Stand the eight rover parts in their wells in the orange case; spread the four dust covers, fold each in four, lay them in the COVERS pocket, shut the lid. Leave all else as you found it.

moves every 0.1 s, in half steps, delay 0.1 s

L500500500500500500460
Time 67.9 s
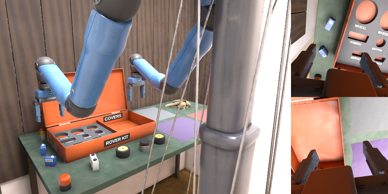C514 R483582559500600500573500569094e525548497 L390582472500600500572500569094e442549417

R505502492501500502500 L499502498500502500460
R511506479502500503500 L497504499500504500460
R520510464505500504500 L494508499500506500460
R528514450506500506500 L492510498500508500463
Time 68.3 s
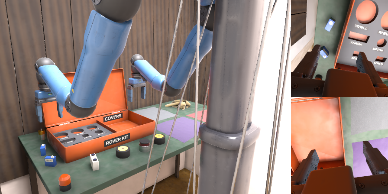C514 R484583557498600501573500569094e527550495 L389583472500600500574500567070e442549417

R533518440507500507500 L491514496500510500500
R538522432510500508500 L488520496500512500500
R540524428510500508500 L486522497500514500500
R540524428508500509500 L483524496500516500500
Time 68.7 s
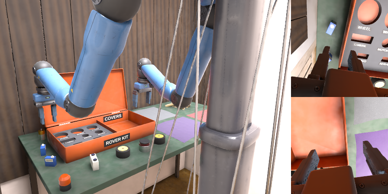C514 R492587543493599508573500569094e537559480 L387587471500600500579500561040e441548416

R540524428508500509500 L483526496501518502500
R540524428510500508500 L483526496501518502500
R540522428510500508500 L485524495500516500500
R540522428508500509500 L486520497500514500500
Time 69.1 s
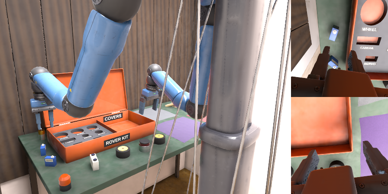C514 R501592527486598515573500569094e550565460 L383593471500600500587500550040e440548416

R540522428508500509500 L489518497500512500500
R539522429508500509500 L489518497500512500500
R536520436507500507500 L489516497501510502500
R533518442509500506500 L492514498501510502500
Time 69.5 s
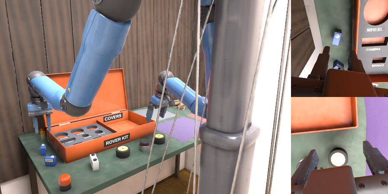C514 R510597511479595522573500569094e566564439 L380597470500600500591500541040e438547416

R527516453506500506500 L492512498500508500500
R523514460505500504500 L493508500500506500500
R517510471505500504500 L496506500500504500500
R514508477 L497506499500504500500
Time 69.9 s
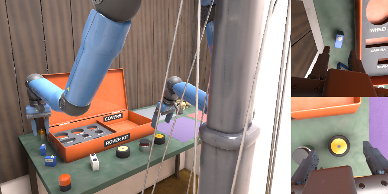C514 R515600501476593526573500569094e578558424 L379599470500600500593500536040e437547416

R508504486501500502500 L497504499
hold
hold
R500502500 L500500500
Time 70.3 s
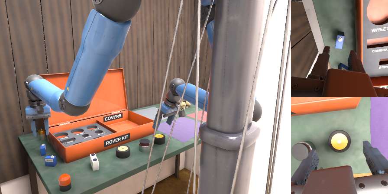C514 R517601498474593527573500569094e582556420 L378600470500600500594500534040e437547416

R498510501 L500510500
R494520506 L500522500
R491532508 L502534499
R487544510 L500544500500498500500
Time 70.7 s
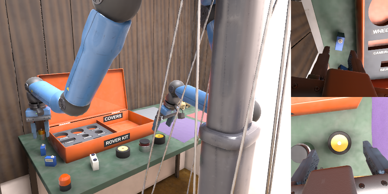C514 R516604499474593527573500569094e581556421 L378604470500600500594500534040e437547416

R489546509 L500548500
R493544507 L501544502
R497540502 L501538502500498500500
R498532501 L500532500
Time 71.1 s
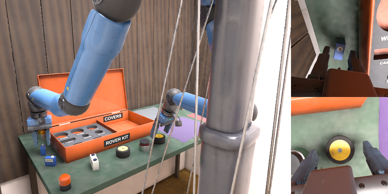C514 R514615501475593527573500569094e580557423 L379614470500600500593500535040e437546416

R500522500 L499522498
R500514500 L500514500
R500508500 L500508500
hold
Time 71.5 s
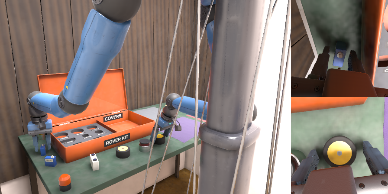C514 R513619501474593527573500569094e580558424 L378619470500600500593500536040e436545417

hold
hold
R502498499501500502460 L500498500500500500460
R502498499501500502460
R500500500500500500460
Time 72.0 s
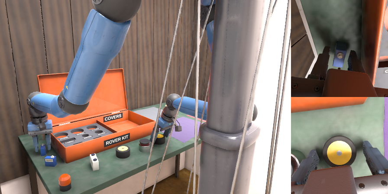C514 R514620501474593527573500569094e580557423 L378619470500600500593500536040e436545417

hold
R500500500500500500460
R500498500500500500460
R500498500500500500490
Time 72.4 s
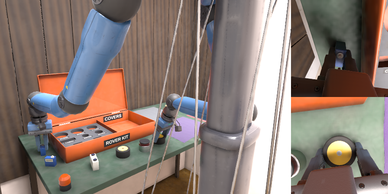C514 R514620501474593527573500569063e580557423 L378619470500600500593500536019e436545417

R500500500500500500490
R500500500500500500490
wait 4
L502486499
L502468499
L500446500
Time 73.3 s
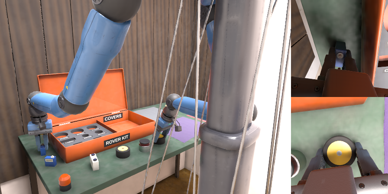C514 R514620501474593527573500569062e580557424 L378618470500600500593500536019e436546416

L503428501
L508420502500502500500
L518424506500506500500
L530450510500518500500
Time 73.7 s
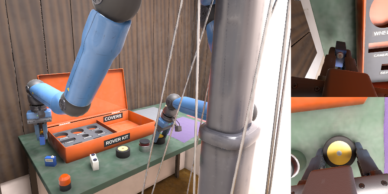C514 R514620501474593527573500569062e580557424 L379603470500600500593500536019e438547415

L539478514500528500500
L547494516500532500500
L550498516500534500500
L553502517499534498500
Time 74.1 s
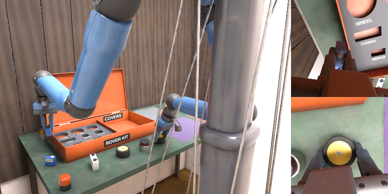C514 R514620501474593527573500569062e580557424 L387596473499600501598501518019e442549415

L554500519500534500500
L554500519500534500500
L553500517500534500500
L553500517500534500500
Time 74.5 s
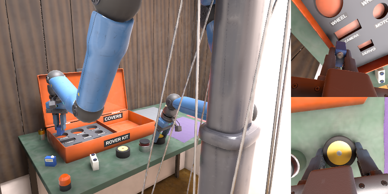C514 R514620501474593527573500569062e580557424 L399596477499600500600501491019e448552415

L553500517500534500500
L551500518499534498500
L553502517499532498500
L554500519500532500500
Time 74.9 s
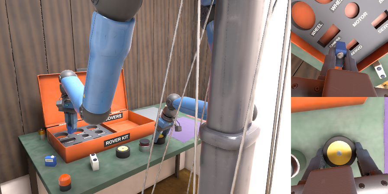C514 R514620501474593527573500569062e580557424 L411596481500600500594500465019e454554415

L553500517500534500500
L553500517500534500500
L553500517500534500500
L551500518500534500500
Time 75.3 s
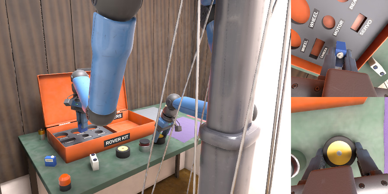C514 R514620501474593527573500569062e580557424 L423597485499600500582501442019e459555415

L548502517500532500500
L540512515500524500500
L532524513500516500500
L522534510501510497500
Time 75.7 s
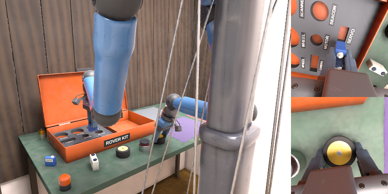C514 R514620501474593527573500569062e580557424 L433598488499600500566501425019e463556416

L511538507
L506532506500500500500
L505520504
L503508501
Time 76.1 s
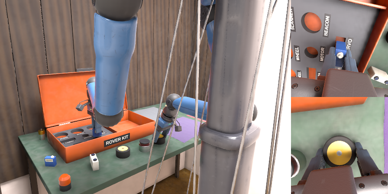C514 R514620501474593527573500569062e580557424 L437606490500600500563500422019e464556416

L500502500
hold
hold
L500506500
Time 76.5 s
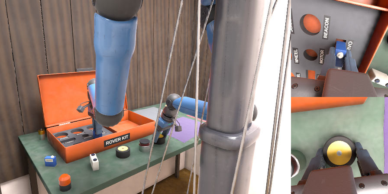C514 R514620501474593527573500569062e580557424 L437607491500600500563500422019e464556416

L500514500
L500518500
L500518500
L500514500
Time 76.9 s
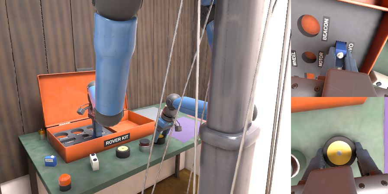C514 R514620501474593527573500569062e580557424 L437610491500600500563500422019e464556416

L500512500
hold
hold
hold
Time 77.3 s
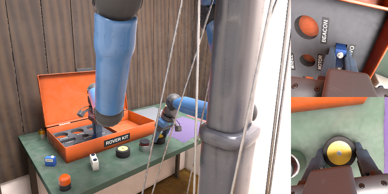C514 R514620501474593527573500569062e580557424 L437612491500600500563500422019e464556416

hold
L500500500500500500521
hold
hold
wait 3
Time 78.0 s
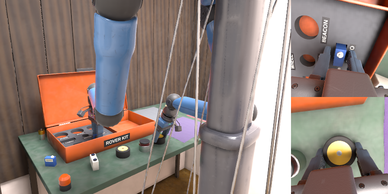C514 R514620501474593527573500569062e580557424 L437613491500600500563500422040e464556416

hold
hold
R500482500 L502484499
R500464500 L499466498
R502444499 L494450494
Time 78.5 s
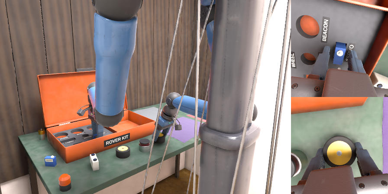C514 R514617501474593527573500569062e580557423 L437610491500600500563500422040e464556416

R499426498 L488440484500504500500
R487416501 L472456466500516500500
R472418503500498500500 L453480447500528500500
R442442505500494500500 L441494435500534500500
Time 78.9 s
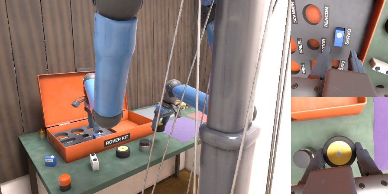C514 R512600501474593527573500569062e580558425 L432600485500600500556500417040e463557414

R415470507500490500500 L439498432500536500500
R401488511500490500500 L439500432498534501500
R401498511498490501500 L437502433498534501500
R403500510498490501500 L436502431500534500500
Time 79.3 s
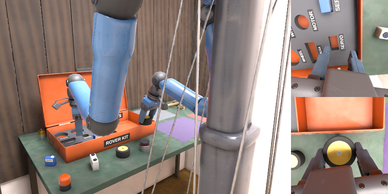C514 R493594503472593526568500573062e572563439 L418599470500600500532501405040e461560405

R403498510500490500500 L440500429500534500500
R402498509500490500500 L441498431498534501500
R402498509500490500500 L441502431498534501500
R403498510501490502500 L446516439500530500500
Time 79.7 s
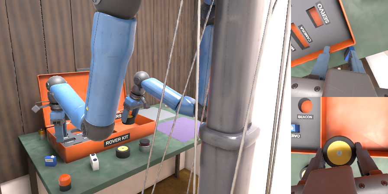C514 R471595505471593523562500578062e556565452 L405599455500600501506501400040e459561399

R403498510499490503500 L457532453500526500500
R403498510498490501500 L474550474498516501500
R403498510500492500500 L491562489
R403498510501492502500 L498558497
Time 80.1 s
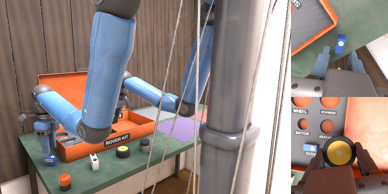C514 R449595508469593521556500583062e538563461 L397608446500600500490500400040e457561395

R405498509501490502500 L500546500
R403498510501490502500 L502534499
R403498510500490500500 L502524499
R405498509500490500500
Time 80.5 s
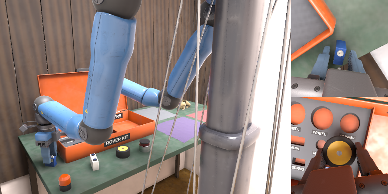C514 R427595510468593519550500586062e521557467 L397618446500600500490500400040e458562395

R409504509501492502500 L500502500
R425522508499494503500
R445538506499494503500
R467544504
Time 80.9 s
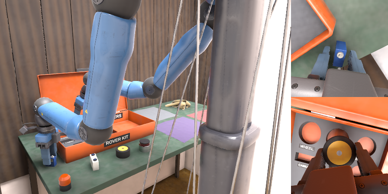C514 R409598512467593517545500589062e504546473 L397619446500600500490500400040e458562394

R484542501
R493534500
R497522499
R500512500
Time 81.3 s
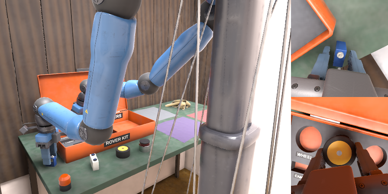C514 R405606512466593516544500590062e499542474 L397619446500600500490500400040e458562394

hold
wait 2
L500500500500500500460
hold
hold
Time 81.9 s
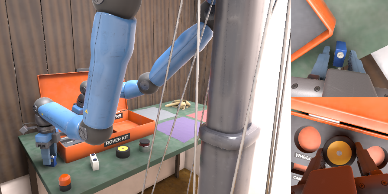C514 R405608512466592516544500590062e499542474 L397619446500600500490500400040e458562394

hold
hold
hold
hold
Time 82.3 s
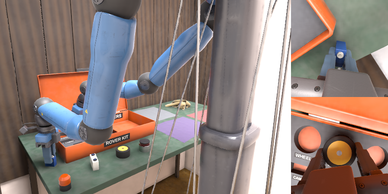C514 R405608512466593516544500590062e499542474 L397619446500600500490500400019e458562394

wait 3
R499506503
R499512503
R501514502
R500514500
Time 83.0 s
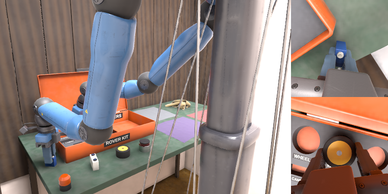C514 R405609513466593516544500590062e498541474 L397619446500600500490500400019e458562394

R500514500
R500510500
R502506499
hold
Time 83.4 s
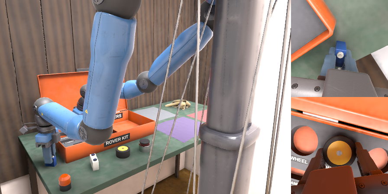C514 R405612513466593516544500590062e498541475 L397619446500600500490500400019e458562394

hold
R500500500500500500514
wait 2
L500498500
hold
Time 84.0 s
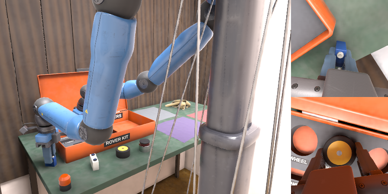C514 R405612513466593517544500590062e497540475 L397619446500600500490500400019e458562394

hold
hold
hold
R502484499
R503466498
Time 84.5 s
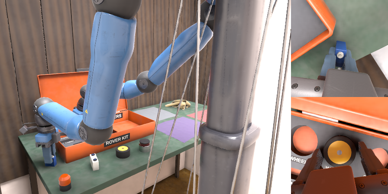C514 R405612513466593517544500590076e497540475 L397619446500600500490500400019e458562394

R507446493
R517436490
R545448482499504498500
R573468474499506498500
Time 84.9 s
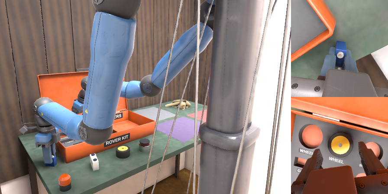C514 R408600511466592517545500589076e501544473 L397619446500600500490500400019e458562394

R586486468500506500500
R591496468500506500500 L502496499
R593500468502506499500 L502482499
R593502468501508497500 L500466500
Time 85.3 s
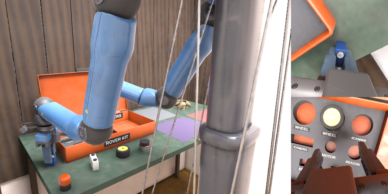C514 R427597504466592518549500587076e518556467 L397618446500600500490500400019e458562394

R592502467499508498500 L500444500
R592500467500506500500 L501426502
R592500467500506500500 L507420507500496500500
R592502467499506498500 L512426516500492500500
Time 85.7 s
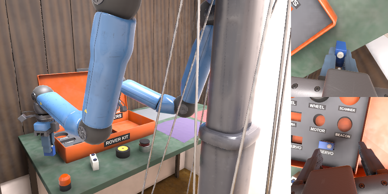C514 R447597497468592520553500585076e536563459 L397605446499600501491500400019e457561395

R592502467499506498500 L518452526499482498500
R593502468499508498500 L524478535499470498500
R592500469500508500500 L530494540500466500500
R591500468500506500500 L532498544500464500500
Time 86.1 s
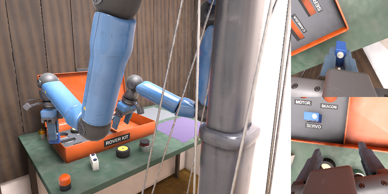C514 R468597489469593521557500582076e556565452 L401596453500600500508500400019e456560399

R591502468501506497500 L533498546500464500500
R589506469501506497500 L533498546500466500500
R578526471500506500500 L533500546502466499500
R562548476 L532500544502466499500
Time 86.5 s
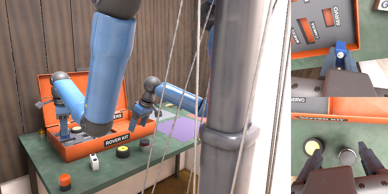C514 R487598482471593523561500579076e576563446 L409596463500600500535500406019e457560403

R538562486500502500500 L532500544500466500500
R514566496 L529504543500466500500
R503560501 L524516535500472500500
R500550500 L517526524502480499500
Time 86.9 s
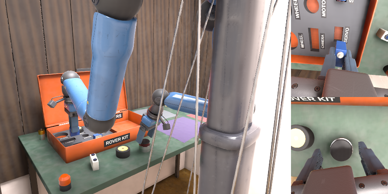C514 R494612480471593524562500578076e588559443 L416597472500600500558500418019e458558407

R502536499 L508536514502490499500
R502522499 L503540505
R502510499 L503534501
L502522499
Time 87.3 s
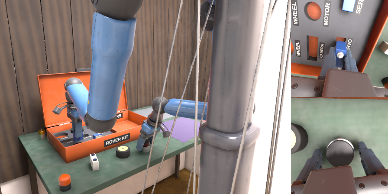C514 R495619480471593524562500578076e588559442 L417605475500600500563500422019e459558408

L500510500
hold
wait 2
R500500500500500500460
R500500500500500500460
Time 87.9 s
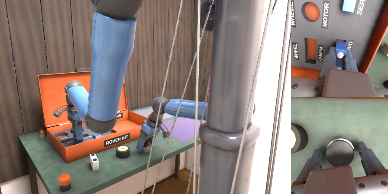C514 R495619480471593523562500578076e588559442 L417607475500600500563500422019e459558408

R500500500500500500460
R500500500500500500460
R500500500500500500460
R499500498500500500490
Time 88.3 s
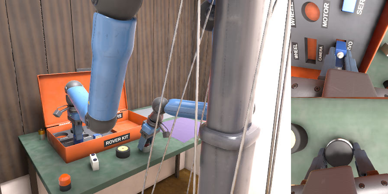C514 R495619480471593523562500578055e588559442 L417607475500600500563500422019e459558408

R500500500500500500490
R500500500500500500490
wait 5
L499508498
L499516498
L499518498
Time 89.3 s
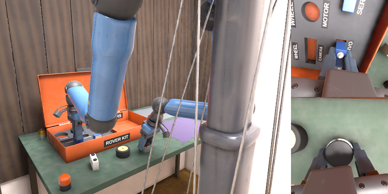C514 R494619480471593524562500578055e588559442 L417608475500600500563500422019e459559407

L500518500
L500516500
L500514500
hold
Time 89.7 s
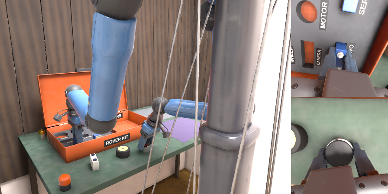C514 R494619480471593524562500578055e588559442 L417612475500600500563500422019e459559407

hold
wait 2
L500500500500500500525
hold
hold
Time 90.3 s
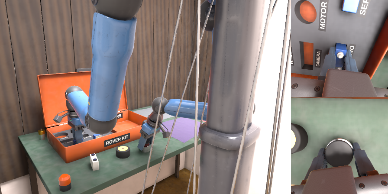C514 R494619480471593524562500578055e588559442 L417613475500600500563500422019e460559407

hold
hold
hold
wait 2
R500484500 L500486500
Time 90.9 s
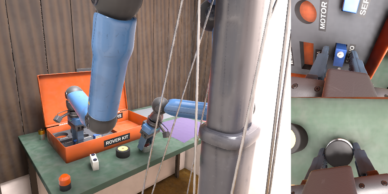C514 R494619480471593524562500578055e588559442 L417613475500600500563500422044e460559407

R500468500 L501470497
R500448500 L504454495500498500500
R500432500 L508450490500492500500
R495420503 L514466484500482500500
